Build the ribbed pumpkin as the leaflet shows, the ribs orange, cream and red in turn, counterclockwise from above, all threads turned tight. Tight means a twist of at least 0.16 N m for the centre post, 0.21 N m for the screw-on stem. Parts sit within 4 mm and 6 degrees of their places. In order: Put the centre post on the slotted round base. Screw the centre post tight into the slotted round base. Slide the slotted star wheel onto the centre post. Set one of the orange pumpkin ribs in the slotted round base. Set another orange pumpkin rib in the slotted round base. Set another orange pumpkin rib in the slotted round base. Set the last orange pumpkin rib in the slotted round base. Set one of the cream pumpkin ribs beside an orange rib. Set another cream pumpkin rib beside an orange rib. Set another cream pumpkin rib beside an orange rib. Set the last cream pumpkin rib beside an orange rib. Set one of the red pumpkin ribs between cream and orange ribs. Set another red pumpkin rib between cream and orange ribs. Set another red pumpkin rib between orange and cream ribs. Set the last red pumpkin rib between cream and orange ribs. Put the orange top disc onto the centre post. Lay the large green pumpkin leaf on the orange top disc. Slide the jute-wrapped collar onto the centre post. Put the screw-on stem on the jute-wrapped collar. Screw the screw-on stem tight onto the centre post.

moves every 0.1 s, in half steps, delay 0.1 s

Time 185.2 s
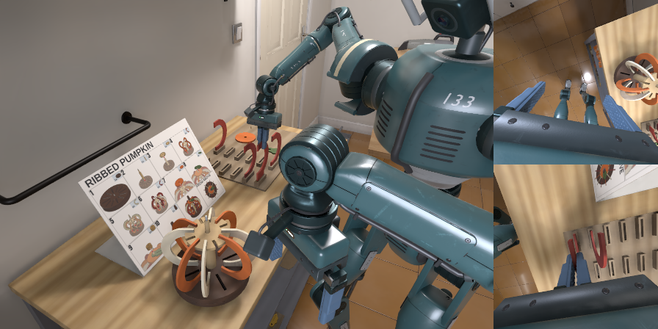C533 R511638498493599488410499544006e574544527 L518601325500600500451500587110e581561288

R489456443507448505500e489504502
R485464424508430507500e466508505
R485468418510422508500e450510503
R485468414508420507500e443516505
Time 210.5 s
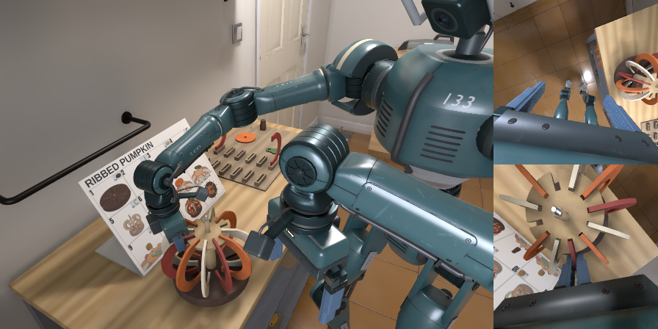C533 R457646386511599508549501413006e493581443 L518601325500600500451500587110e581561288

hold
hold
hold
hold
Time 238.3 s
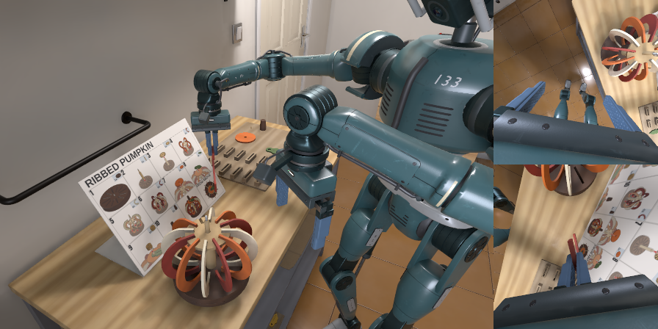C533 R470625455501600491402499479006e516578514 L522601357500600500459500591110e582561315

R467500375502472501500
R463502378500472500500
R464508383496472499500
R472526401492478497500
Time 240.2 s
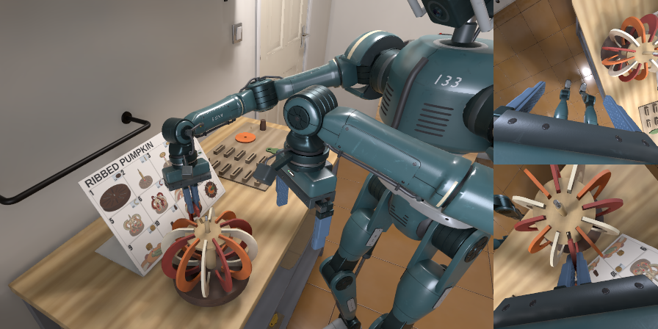C533 R463640413510598482413500451006e510585477 L522601357500600500459500591110e582561315

R505506498
R500506500
R500506500
R500506500
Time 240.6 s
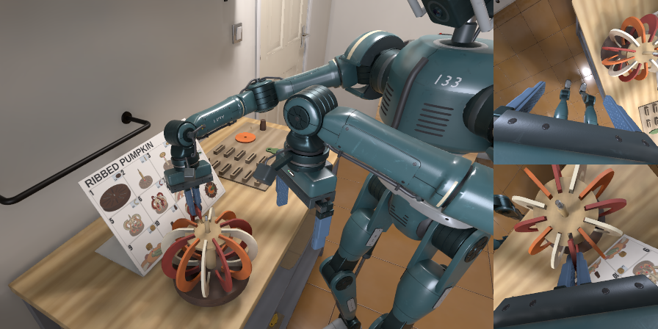C533 R463642412510598482413499451006e510586477 L522601357500600500459500591110e582561315

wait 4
R499500502
R499502502
R499504502
R500506500
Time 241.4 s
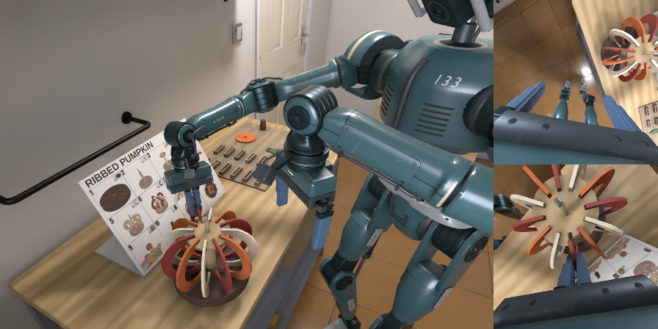C533 R463642413510598482413499451006e510586477 L522601357500600500459500591110e582561315

R500506500
R501506498502500501500
R501508496504500501500
R502508494506500502500
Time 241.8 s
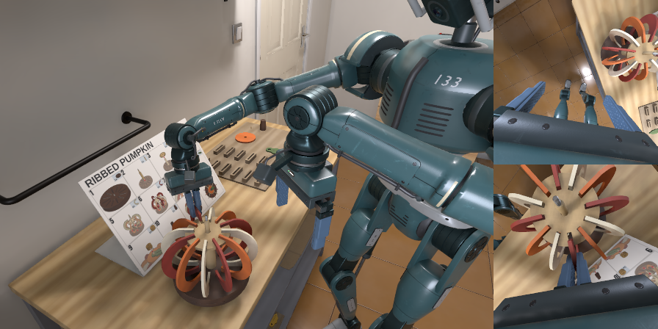C533 R463644412509598482413500451006e510587476 L522601357500600500459500591110e582561315

R502508494506500502500
R504508495505502504500
R504508495505500504500
R503508497504500501500
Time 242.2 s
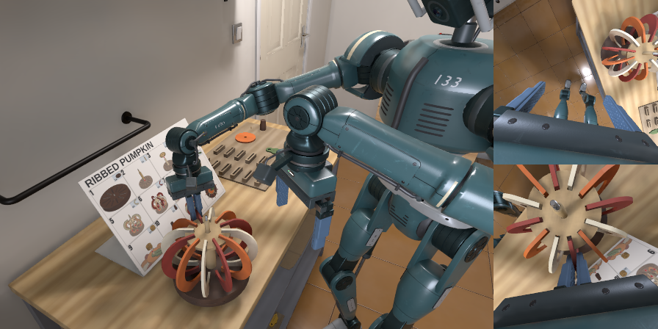C533 R464646411507599486412500452006e510587474 L522601357500600500459500591110e582561315

R501504496502500501500
hold
hold
R500502500500500500518
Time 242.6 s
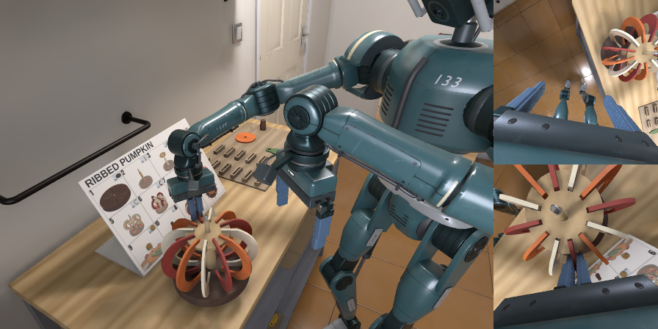C533 R464646411506599488412500452006e510587474 L522601357500600500459500591110e582561315

hold
hold
hold
hold
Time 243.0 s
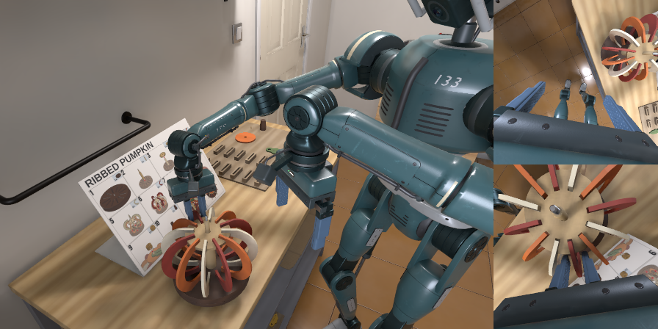C533 R464646411506599488413500452024e510587473 L522601357500600500459500591110e582561315

R500482500
R500460500
R500448500
R500448500
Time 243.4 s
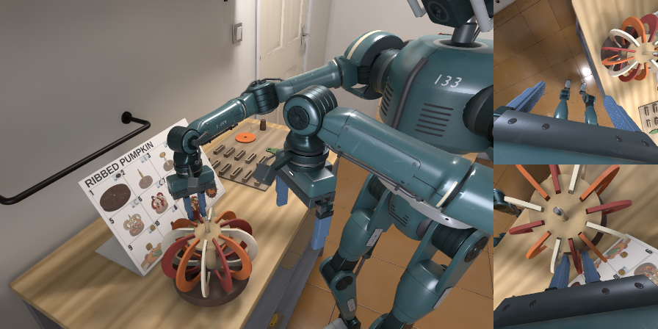C533 R464641411506599488412500452024e509584475 L522601357500600500459500591110e582561315

R500464500
hold
hold
hold
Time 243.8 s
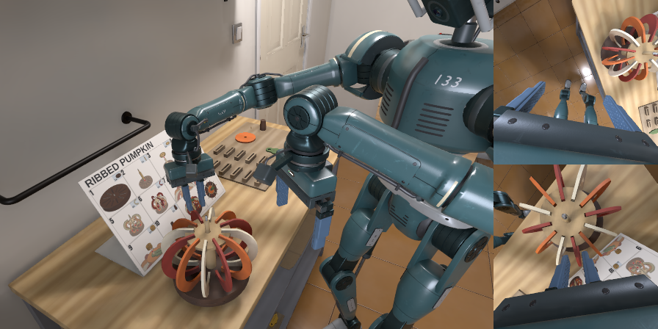C533 R464635411506599488412500452024e509582475 L522601357500600500459500591110e582561315

hold
R502484507500500500540
R503472520500500500540
R507480556500500500540
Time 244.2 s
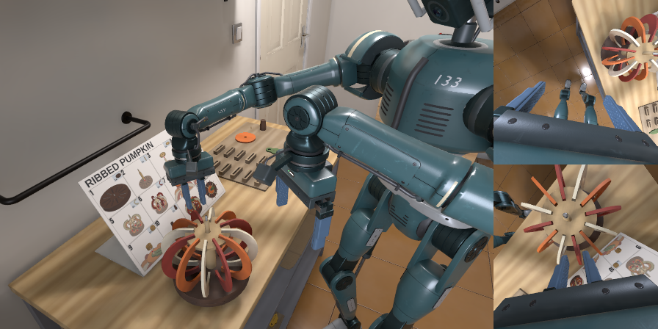C533 R464632413506599488412500452036e508581477 L522601357500600500459500591110e582561315

R516500591502500501540
R520514614502500501540
R522516621502500501540
R523518623502500501540
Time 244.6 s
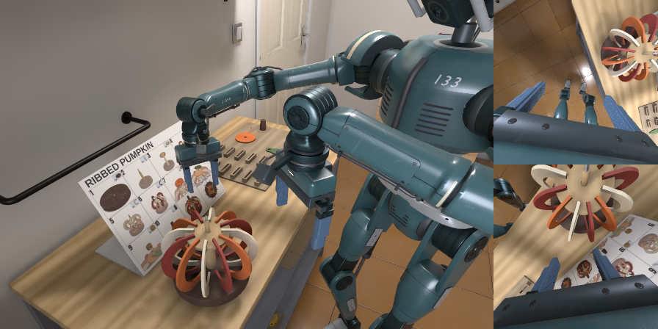C533 R468633435505599489412499452072e512582500 L522601357500600500459500591110e582561315

R523518623504500499538
R523518625
R521518625502500501500
R523520625504500501500
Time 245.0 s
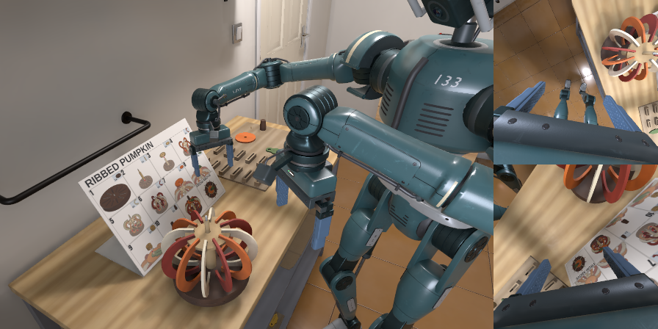C533 R473637462505599491412500452108e522581522 L522601357500600500459500591110e582561315

R523520623
R521518623502500501500
R521518623502500501500
R521518623504500501500
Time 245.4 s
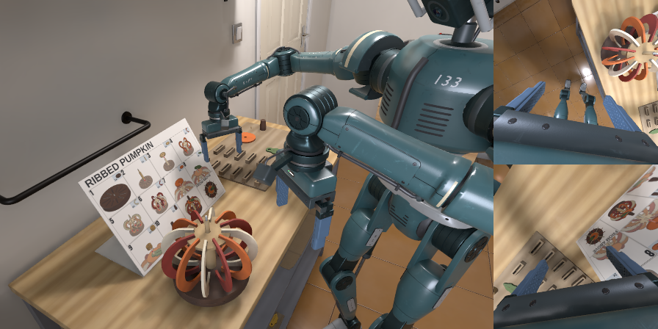C533 R478641489504600493412500452110e535575538 L522601357500600500459500591110e582561315

R521518625504500501500
R521518625
R523518625504500501500
R523518623
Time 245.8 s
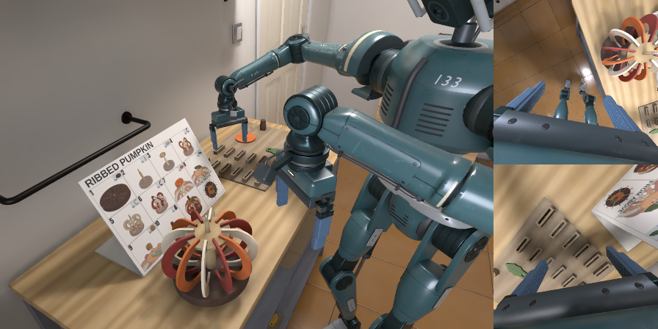C533 R483645516503600495413500452110e547566547 L522601357500600500459500591110e582561315

R521518623
R521520623504500501500
R521520625
R521518625504500501500
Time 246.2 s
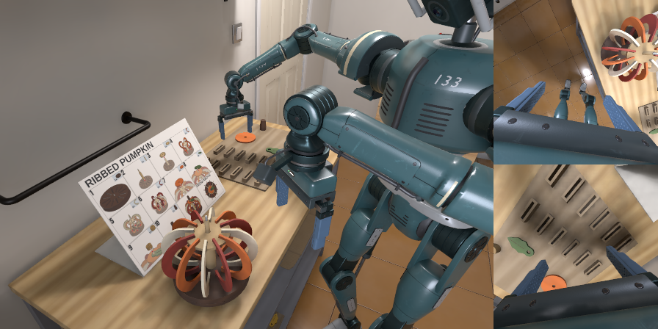C533 R488649543502600497413500451110e554560550 L522601357500600500459500591110e582561315

R523518625
R523518625503500503500
R521522623
R519536611504500501500
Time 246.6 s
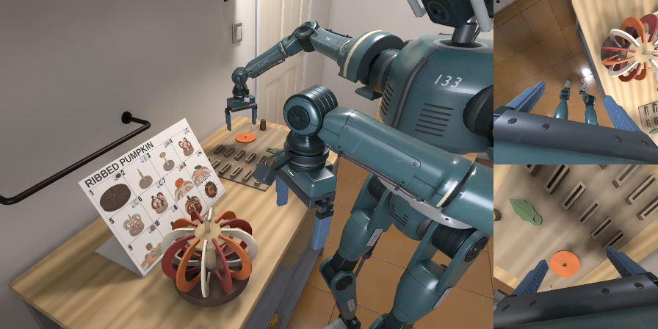C533 R493653570500600498412500452110e554560550 L522601357500600500459500591110e582561315

R518552592
R511556557
R504550525502500501500
R500528506
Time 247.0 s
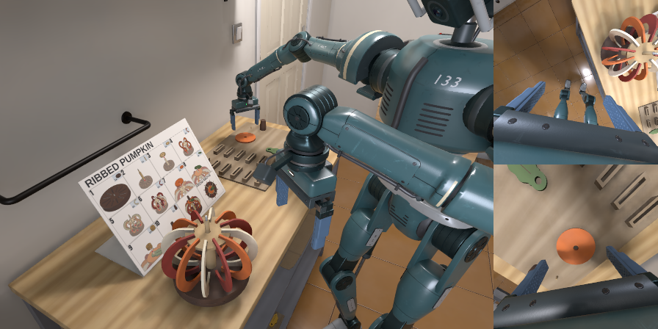C533 R496664584500600500413500451110e548569548 L522601357500600500459500591110e582561315

hold
hold
R501500498
hold
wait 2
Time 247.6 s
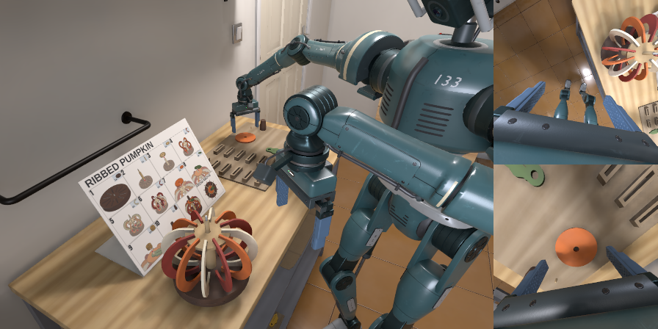C533 R496665584500600500413500452110e548570547 L522601357500600500459500591110e582561315

R499522497
R499544497
R501556498
R502550501
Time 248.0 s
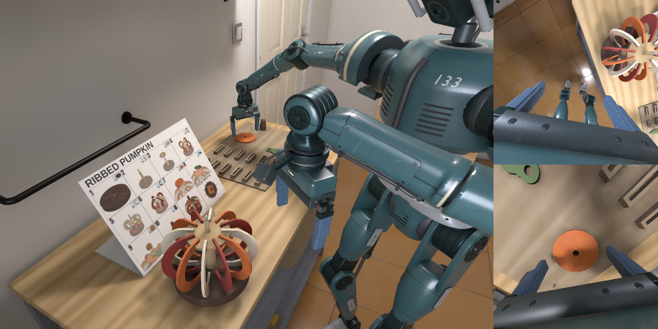C533 R496672583500600500413500452110e545576545 L522601357500600500459500591110e582561315

R501530498
hold
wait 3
R499500502
hold
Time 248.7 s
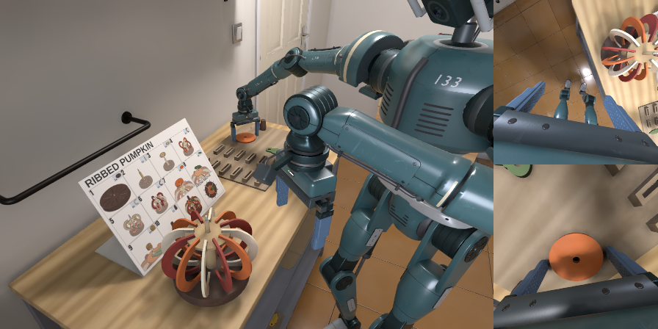C533 R496676583500600500413500451110e544580543 L522601357500600500459500591110e582561315

hold
R500500500500500500460
R500500500500500500460
R500500500500500500460
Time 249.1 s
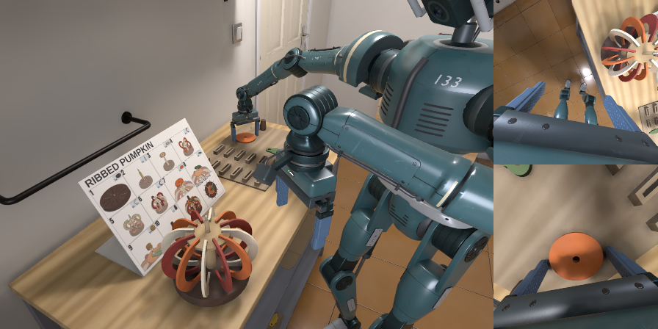C533 R496676583500600500413500451100e544580543 L522601357500600500459500591110e582561315

R500500500500500500460
R500500500500500500490
R500500500500500500490
R500500500500500500490
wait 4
R499480497
R497462490500498500500
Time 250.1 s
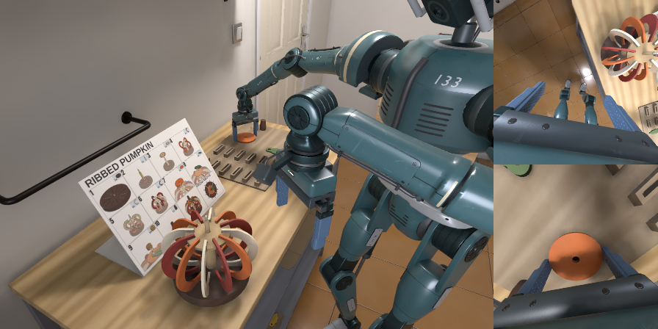C533 R496676583500600500413500451095e544578544 L522601357500600500459500591110e582561315

R494452464500490500500
R492456429498480499500
R489460402498474499500
R488466387500470500500
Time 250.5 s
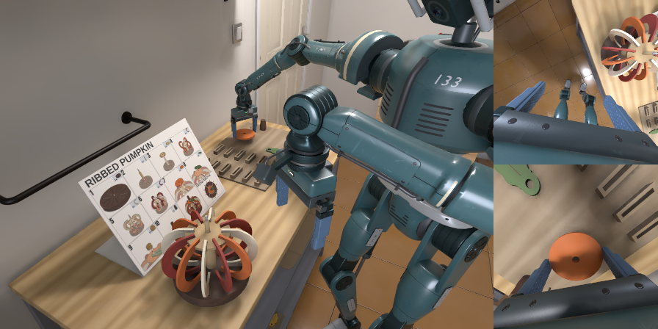C533 R494667573500600500418500443095e550566549 L522601357500600500459500591110e582561315

R486468380500468500500
R487468378498466499500
R486468380498466499500
R487470383498468499500
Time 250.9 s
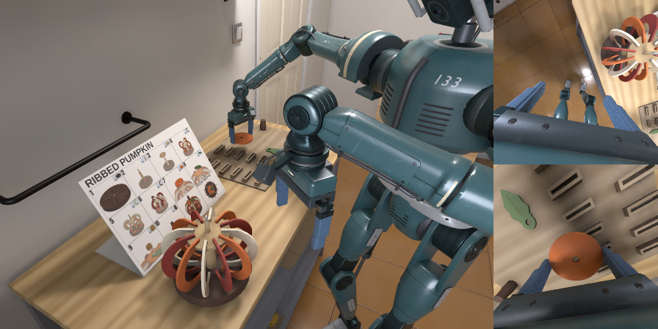C533 R491660547500600500434500425095e552561550 L522601357500600500459500591110e582561315

R488470381498468499500
R486470380498466499500
R485470382500466500500
R487468383500468500500
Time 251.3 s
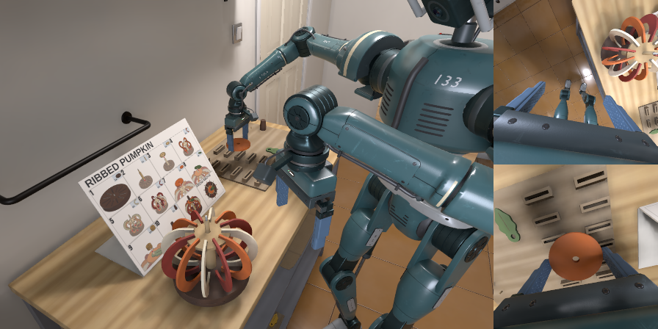C533 R488653522500600500455500411095e548565548 L522601357500600500459500591110e582561315

R487468383498468499500
R485470382498468499500
R485470382500468500500
R487470383499468502500e443534452
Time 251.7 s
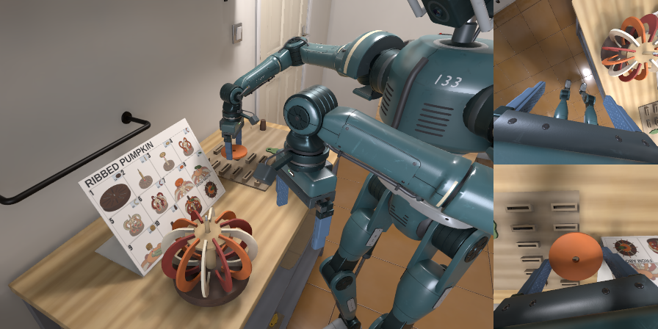C533 R485646496501600500477500403095e539574541 L522601357500600500459500591110e582561315

R487470383499468502500
R487468383498466499500
R487470383498468499500
R485470384500468500500
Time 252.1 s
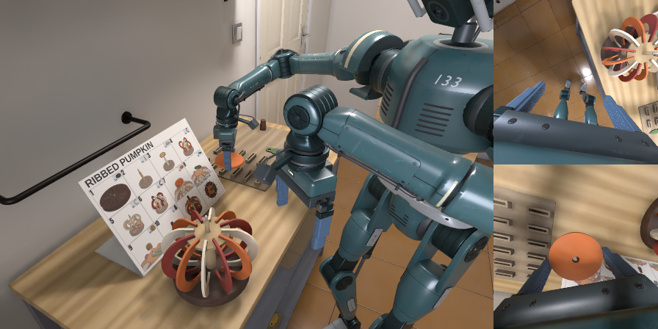C533 R482639470500600500502500400095e526581527 L522601357500600500459500591110e582561315

R485470382500468500500
R485468382499468502500
R485468382499468502500
R487470383498466499500
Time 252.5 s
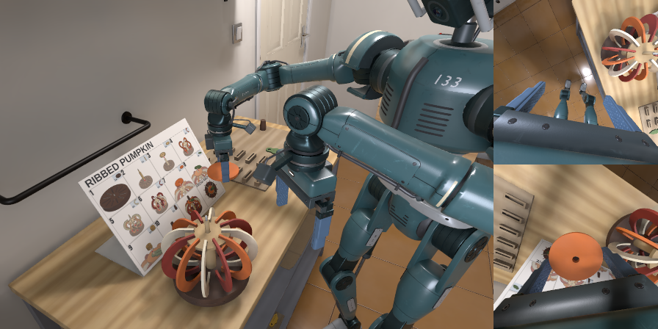C533 R479633445500600500526500403095e514583507 L522601357500600500459500591110e582561315

R487470383498466499500
R485470382499468502500
R485470382499468502500
R487470385499468502500
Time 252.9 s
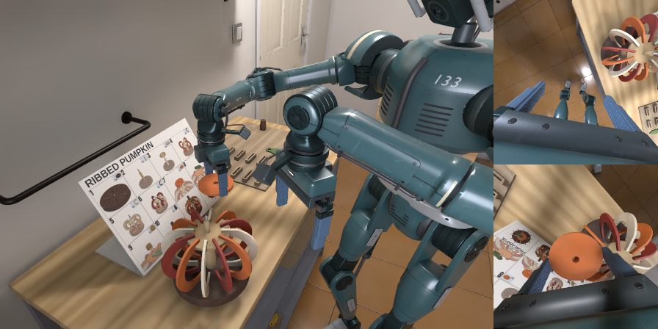C533 R476626419501600500549500413095e508581482 L522601357500600500459500591110e582561315

R488474393499472502500
R488484409497476501500
R492506440497484501500
R496524471499492502500
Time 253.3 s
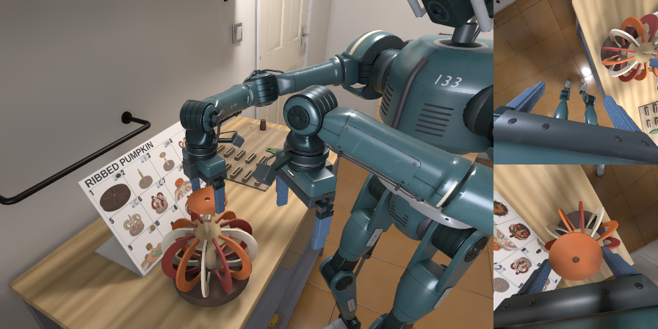C533 R473622397500600500565500424095e509576462 L522601357500600500459500591110e582561315

R496522492
hold
hold
hold
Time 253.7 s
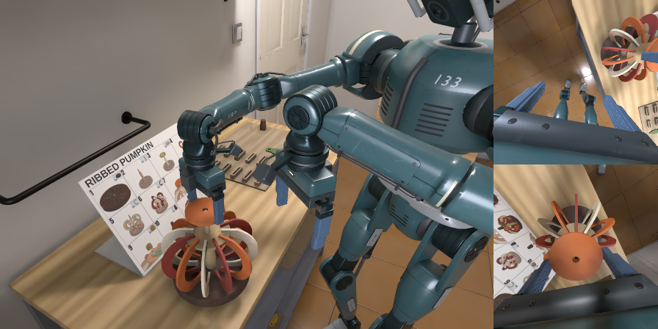C533 R473625395500600500567500426095e510577460 L522601357500600500459500591110e582561315

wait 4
R500504500
R503506499
R503508499503500499500
R501508498
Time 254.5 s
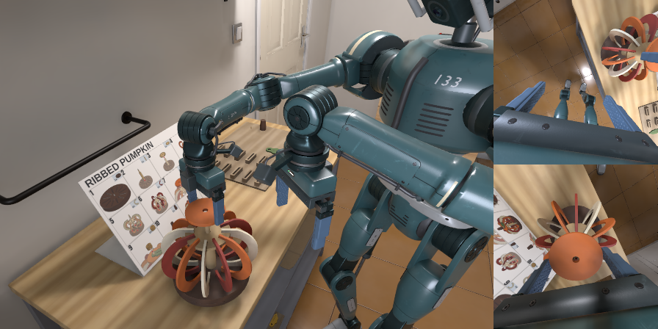C533 R473626395500600500567500426095e510577460 L522601357500600500459500591110e582561315

R500510500
R500510500
R500510500
R500512500
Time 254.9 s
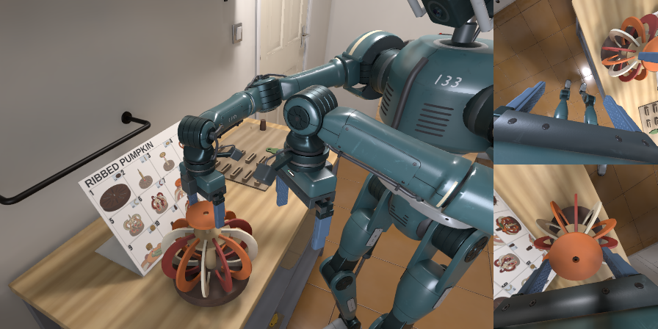C533 R473628395500600501567501426095e510578460 L522601357500600500459500591110e582561315

R500512500
R500510500
R500510500
R500512500
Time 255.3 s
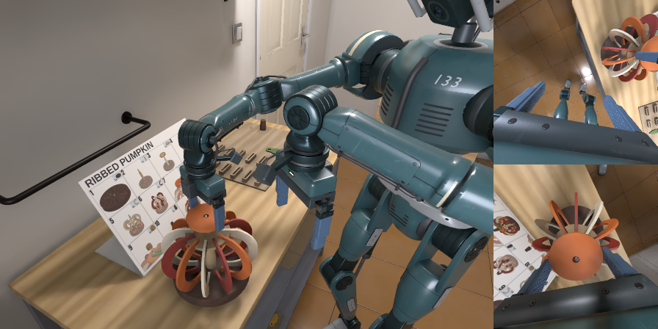C533 R473630395500600501567501426095e511579460 L522601357500600500459500591110e582561315

R500510500
R502510501
R500512500
R500512500
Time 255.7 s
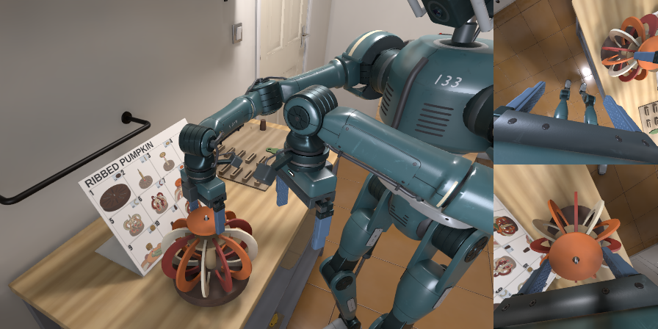C533 R473633395500600501567501426095e511580460 L522601357500600500459500591110e582561315

R500510500
R500510500
R500512500
R500512500
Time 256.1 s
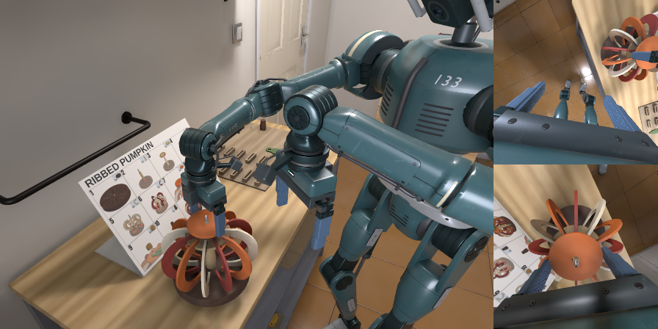C533 R473635395500600501567501426095e511581459 L522601357500600500459500591110e582561315

R500510500
R500510500
R500510500
R500508500
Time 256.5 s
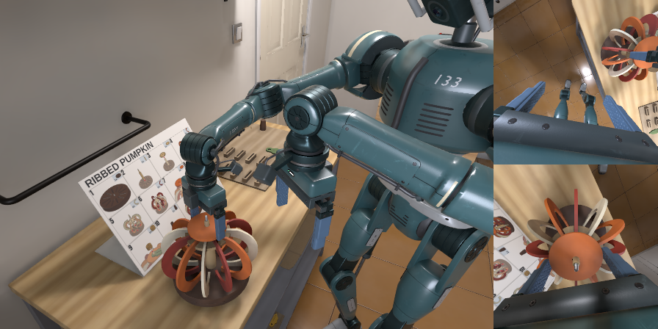C533 R473638395500600501567501426095e511582459 L522601357500600500459500591110e582561315

hold
hold
hold
R500500500500500500515
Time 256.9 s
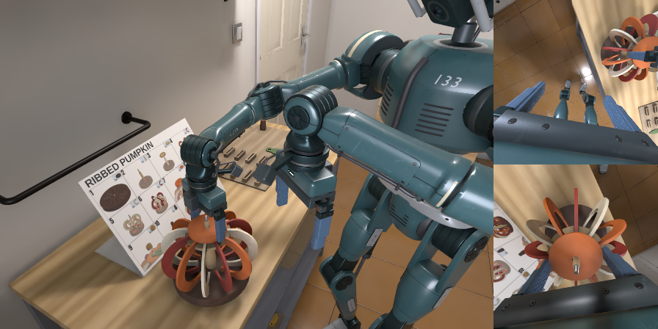C533 R473638395500600501567501426095e512583459 L522601357500600500459500591110e582561315

hold
hold
hold
R500494500
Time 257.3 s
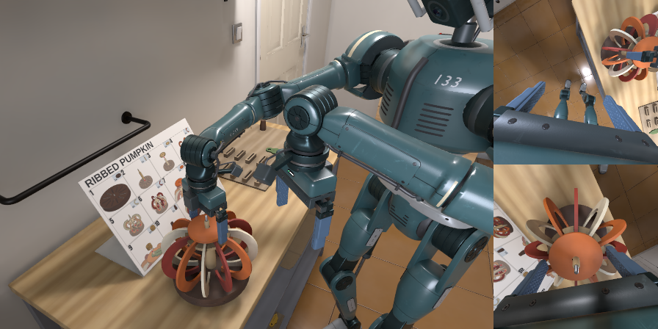C533 R473638395500600501567501426110e512583459 L522601357500600500459500591110e582561315

R500482500
R499462502
R499444502
R500442500
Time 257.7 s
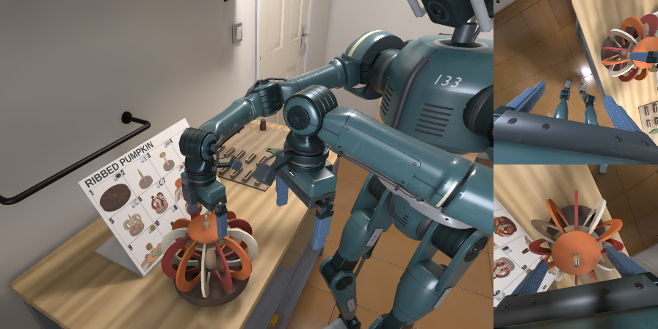C533 R473631395500600501567501426110e511579460 L522601357500600500459500591110e582561315

R500454500
R500474500
R500490500
hold
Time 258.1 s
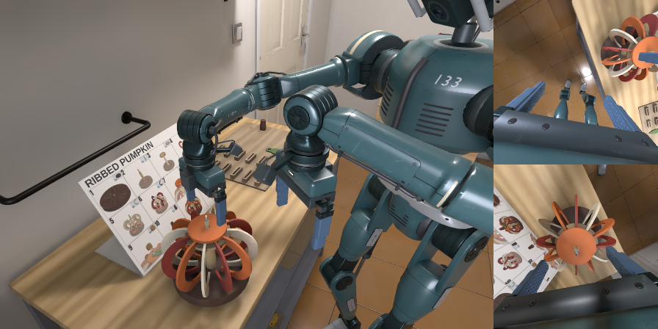C533 R473624395500600501567501426110e510576460 L522601357500600500459500591110e582561315

hold
R500500500
R501500503500500500491
R508504518500498500500
R515512542500496500500
R525520573500494500500
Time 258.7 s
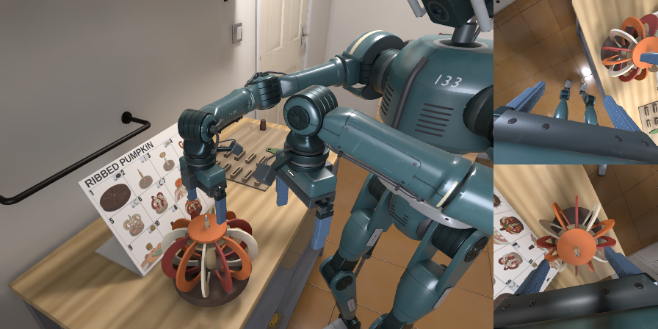C533 R474625398500600501568501426101e509578465 L522601357500600500459500591110e582561315

R533524597500494500500
R538528612500492500500
R541530615501492498500
R543530616501492498500
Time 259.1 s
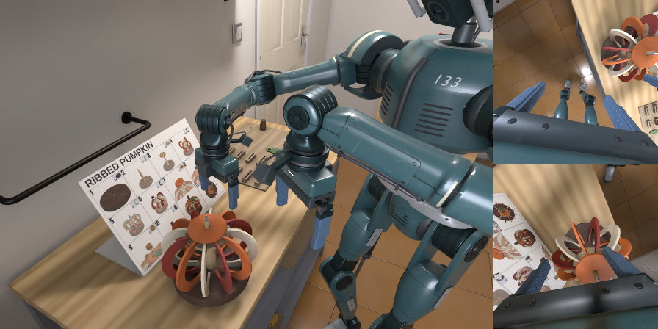C533 R481631419499600501571501430101e510583491 L522601357500600500459500591110e582561315

R541530615500492500500
R541530615500490500500
R541530615499490497500
R539530614501492498500
